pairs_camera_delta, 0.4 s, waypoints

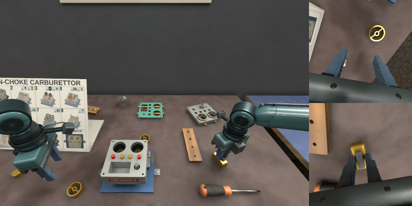R 256 199 531, -1 80 61, 93 -21 29, 21. L -308 196 428, 0 80 60, 23 58 -78, 54. Base. Head 0 37. Camera 520, 0 -80 -60

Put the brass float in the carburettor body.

R: position x=+0 y=-1 z=-1 rotation rx=+0.1 ry=-0.1 rz=-0.1 grip=-13 | L: position x=+0 y=+0 z=+0 | base forward=+0 left=+0 turn_left=+0.0
